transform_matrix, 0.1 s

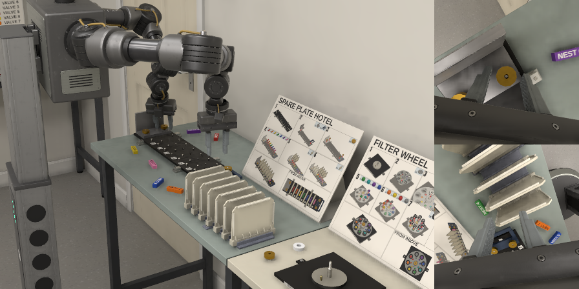R 395 -392 193, 0 0 -100, -99 12 0, 39. L 449 261 46, 19 28 -94, 82 -58 0, 46. Base. Camera -340 -2093 947, 37 85 -37, 92 -40 0
right matrix: -0.124 -0.992 0.001 0.395 -0.992 0.124 0.005 -0.392 -0.005 0.000 -1.000 0.193; gripper: 0.039
left matrix: 0.543 0.818 0.192 0.449 0.769 -0.576 0.278 0.261 0.338 -0.003 -0.941 0.046; gripper: 0.046
base: 0.000 0.000 0.000

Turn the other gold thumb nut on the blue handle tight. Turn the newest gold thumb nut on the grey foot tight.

right matrix: -0.081 -0.997 0.001 0.396 -0.997 0.081 0.005 -0.390 -0.005 0.000 -1.000 0.192
left matrix: 0.543 0.818 0.192 0.448 0.769 -0.576 0.277 0.262 0.337 -0.002 -0.941 0.048
